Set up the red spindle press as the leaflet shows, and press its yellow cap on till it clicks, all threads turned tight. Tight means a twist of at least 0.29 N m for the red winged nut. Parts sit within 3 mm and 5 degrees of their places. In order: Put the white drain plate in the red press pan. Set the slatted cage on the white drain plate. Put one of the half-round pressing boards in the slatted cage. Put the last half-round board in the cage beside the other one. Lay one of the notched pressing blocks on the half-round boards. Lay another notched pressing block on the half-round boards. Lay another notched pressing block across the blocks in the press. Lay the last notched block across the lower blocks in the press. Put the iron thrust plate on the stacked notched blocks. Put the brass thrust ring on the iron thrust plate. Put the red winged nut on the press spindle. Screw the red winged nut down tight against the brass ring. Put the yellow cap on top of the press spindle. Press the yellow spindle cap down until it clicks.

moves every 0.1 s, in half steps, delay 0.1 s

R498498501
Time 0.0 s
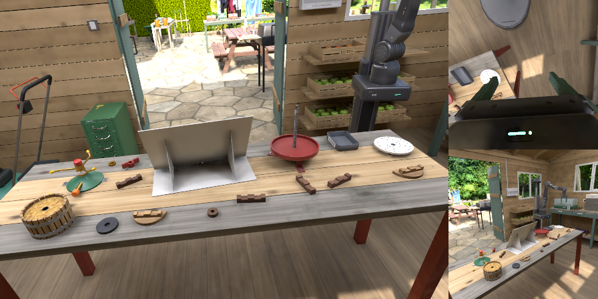C530 R753567546500600500599500483110e740481634

B500499500
R500500503 B500496501
B501491503
B501487505
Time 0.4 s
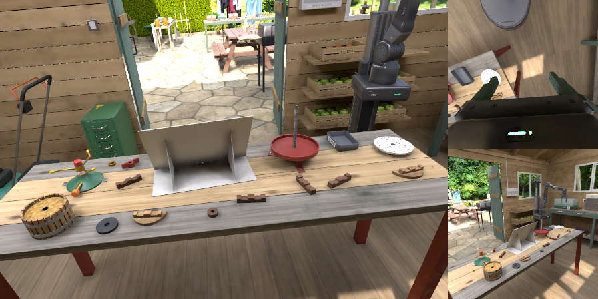C530 R752567547500600500599500483110e739481634

B501483506
B502479507
B503475509
B503471510
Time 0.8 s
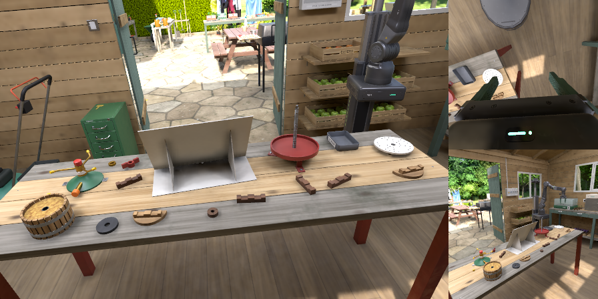C530 R745567548500600500599500486110e730481635

B503467511
B503464513
B503460514
B504456515
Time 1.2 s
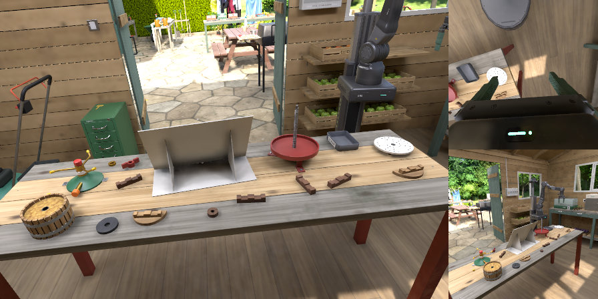C530 R734567550500600500599500490110e715481636

B505453517
B505450518
B505447518
B505444519
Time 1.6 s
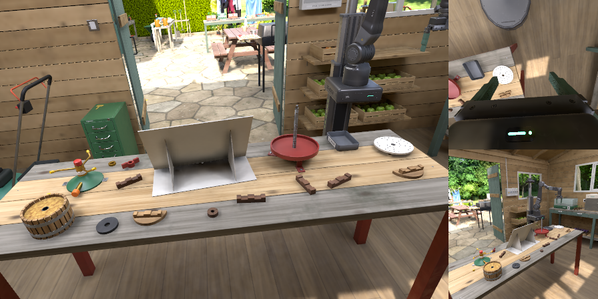C530 R721567551500600500600500494110e701481636

B505442521
B506439522
B507437522
B507435522
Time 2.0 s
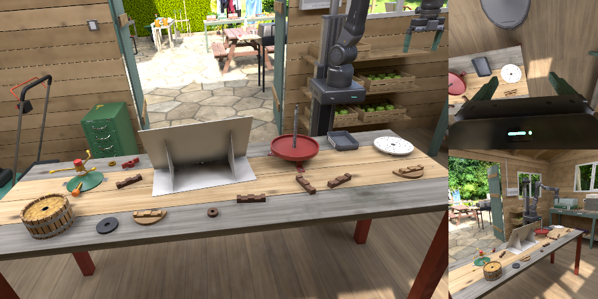C530 R699567552500600500600500502110e671481636

B506433523
B507431524
B507430525
B507429525
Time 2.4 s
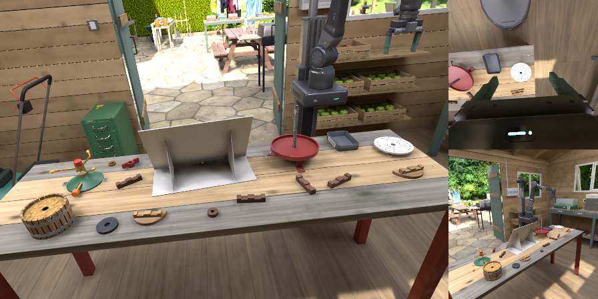C530 R678567551500600500600500509110e643481633

B507428525
B508427526
B508427526
B508426526
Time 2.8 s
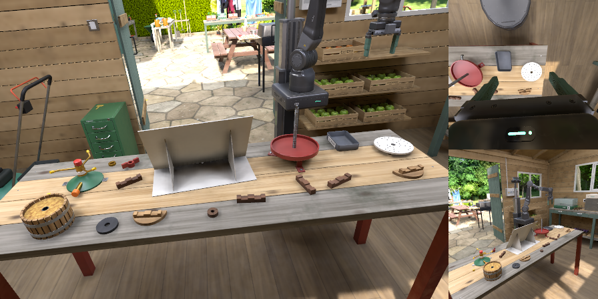C530 R658567549500600500599500516110e621481629

B507426526
B507427526
B507428525
B508428525
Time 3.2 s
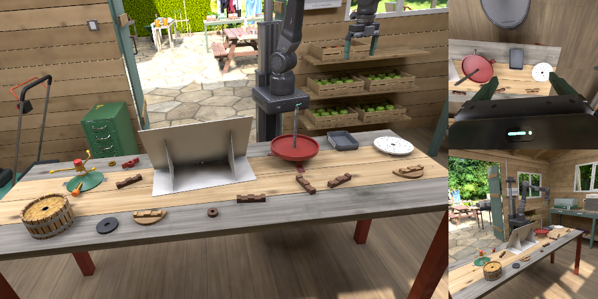C530 R632567545500600500597500525110e585481619

B508429525
B507430524
B506431524
B507433524
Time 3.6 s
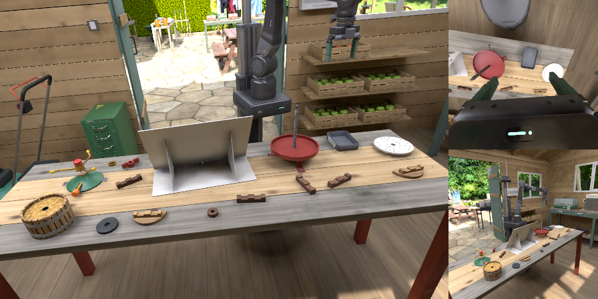C530 R613567540500600500595500531110e564481612

B507435523
B506438522
B506440521
B506442520
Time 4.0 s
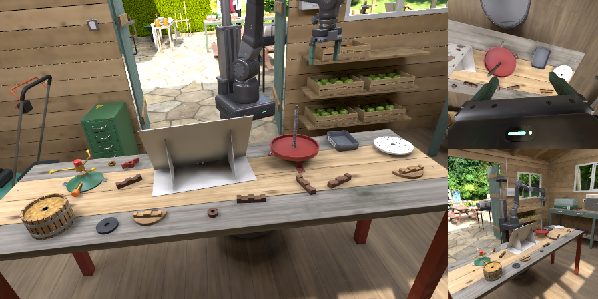C530 R592567532500600500592500539110e534481599

B505444519
B505447518
B505451517
B504454516
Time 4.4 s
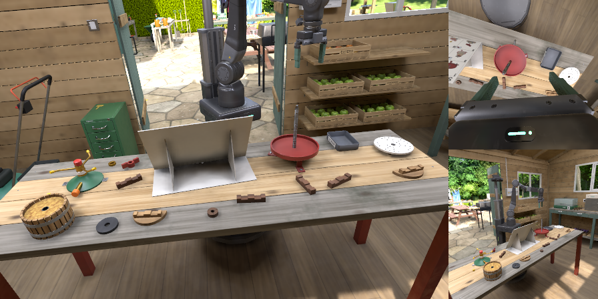C530 R576567525500600500590500544110e515481589

B504457515
B504461514
B503464513
B502468512
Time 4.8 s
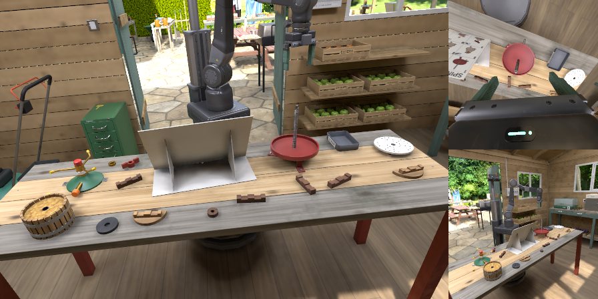C530 R565567520500600500588500548110e501481581

B502472510
B502476508
B502480507
B502484506
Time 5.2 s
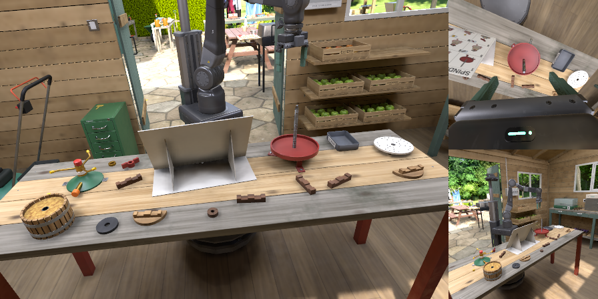C530 R558567516500600500587500550110e492481576

B501488504
B501492502
B500496501
hold
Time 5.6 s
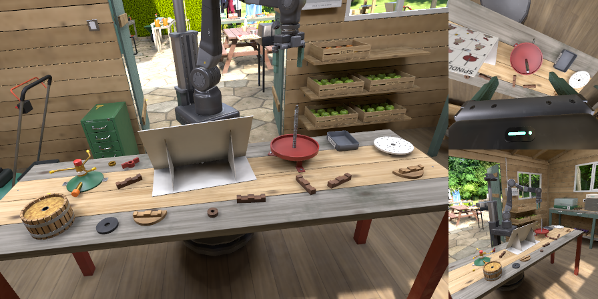C530 R555567515500600500586500551110e489481574

hold
hold
hold
R528500498503502492500
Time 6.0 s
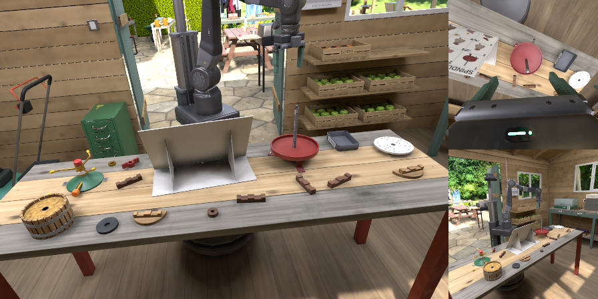C530 R555567515500600500586500551110e489481574

R562506496507504482500
R591526495510506477500
R605544494510506473500
R609554494512506471500
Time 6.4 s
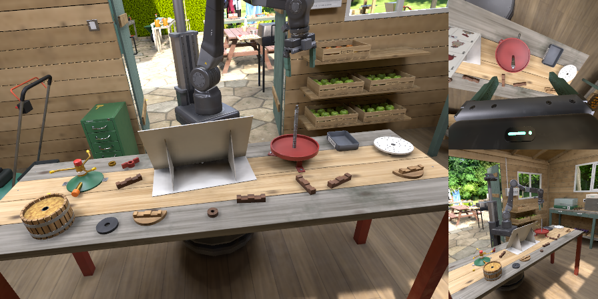C530 R574572514516599506587483547110e499484568

R607558494512506469460
R605562494510508469460
R603564495510508469460
R601566495512506469500
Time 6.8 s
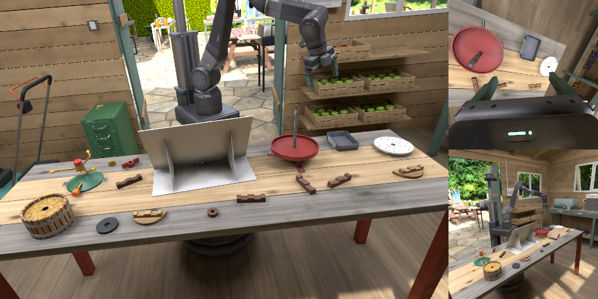C530 R598586513538592513583460540104e512491560

R599568495512508469460
R595570493510508469460
R593572495510506469475
R589574494512506469500
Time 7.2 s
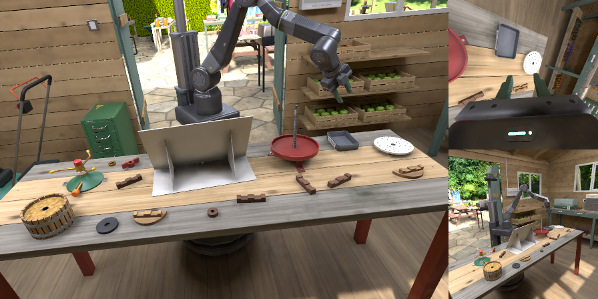C530 R617600511556581518574442532039e523499553

R587578494512508469500
R583580494512508469500
R577584494510508469500
R571588493510508469500
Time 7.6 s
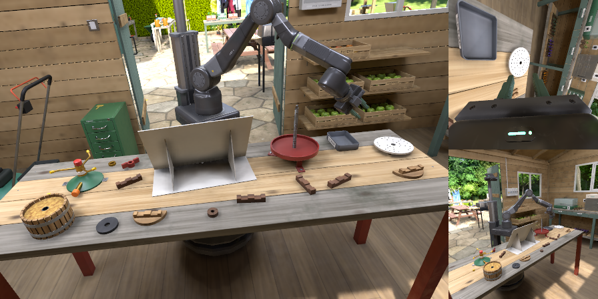C530 R639620510575562521559422521039e540519541

R563590494512508471500
R548590495512506473500
R536584497510506473500
R520570495508506476500
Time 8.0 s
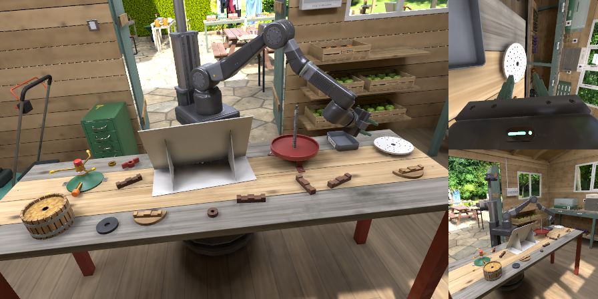C530 R651640509587544522542410511039e550541531

R508556497505504482500
R502530500503502490500
hold
hold
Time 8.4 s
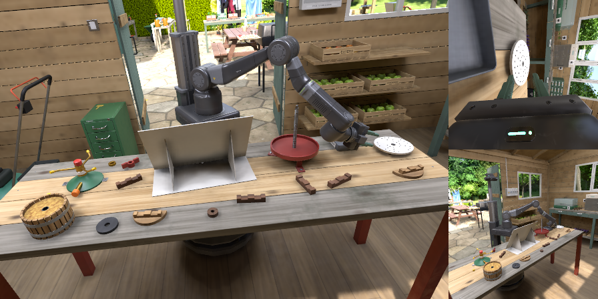C530 R653648509591536521535407508039e552550527

hold
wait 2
R496496502
hold
hold
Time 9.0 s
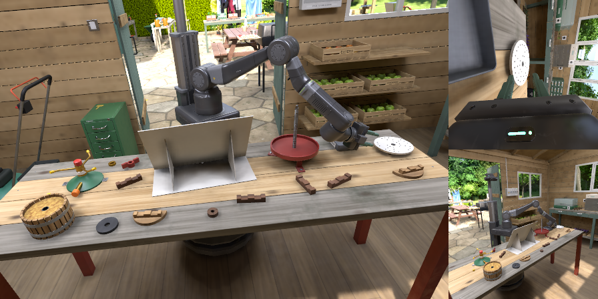C530 R652648509591536521535407508039e552550527

hold
R512524501
R526546500
R532542504
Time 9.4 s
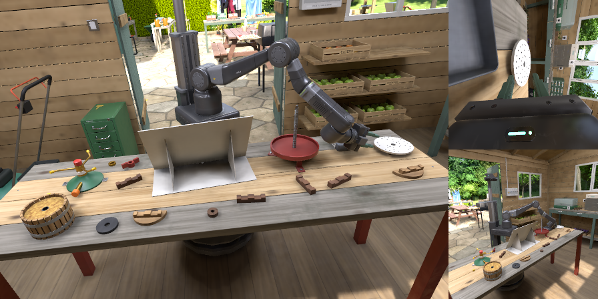C530 R654652509591536521535407508039e553552527

R528522506
R524508508
R522500506
R518498505
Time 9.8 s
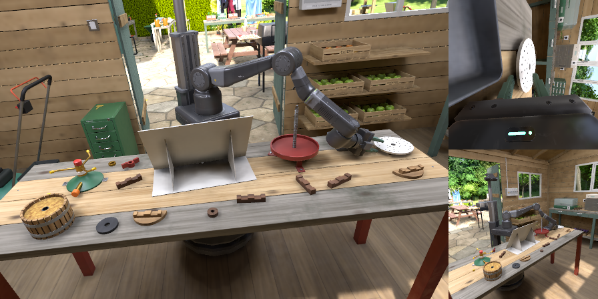C530 R662657510591536521535407508039e557562529

R512498505
R504498502
hold
R498498500500500500461
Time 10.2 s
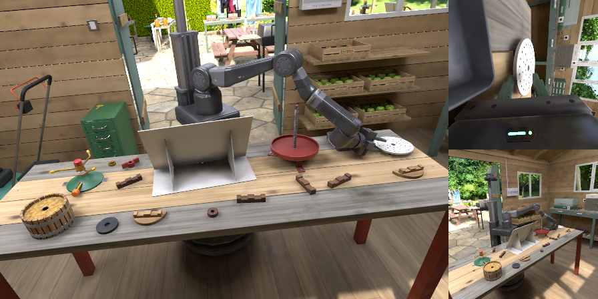C530 R663657510591536521535407508039e558563530

hold
hold
hold
hold
hold
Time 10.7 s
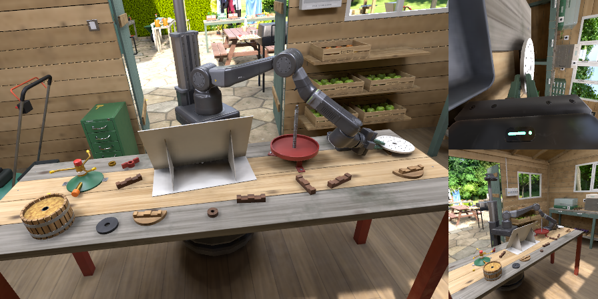C530 R663657510591536521535407508010e558563529

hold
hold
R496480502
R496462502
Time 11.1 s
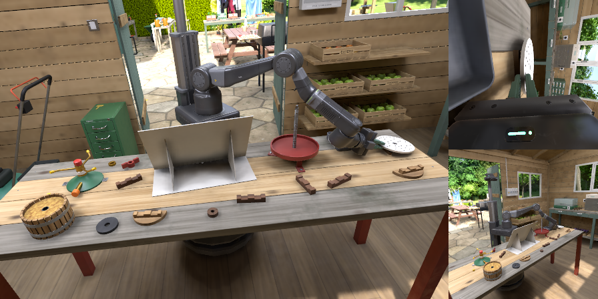C530 R663656510591535521535407508009e557562530

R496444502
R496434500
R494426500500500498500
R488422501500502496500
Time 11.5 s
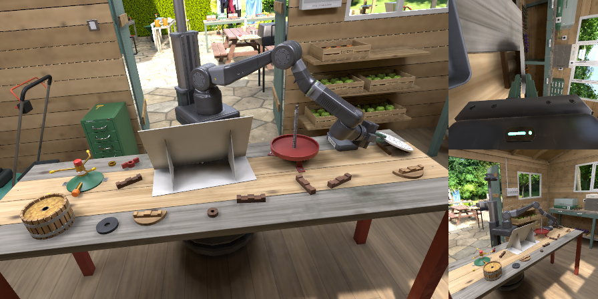C530 R663644510591536521535407508010e555550532

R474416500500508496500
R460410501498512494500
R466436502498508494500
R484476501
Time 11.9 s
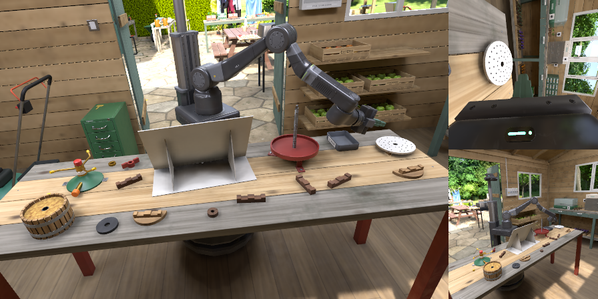C530 R657626510593532515532405507000e548535534

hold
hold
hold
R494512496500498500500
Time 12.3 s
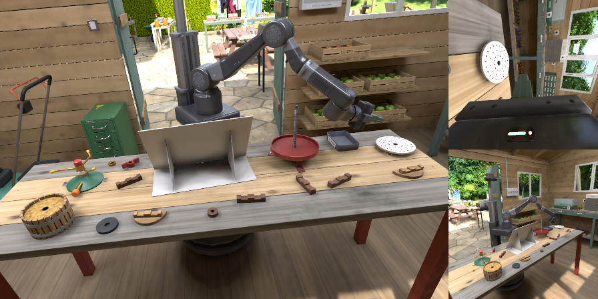C530 R656625510593532515532405506000e548534534

R493534491500496502540
R491566489500494504500
R490588493502492504500
R494582496502492504500
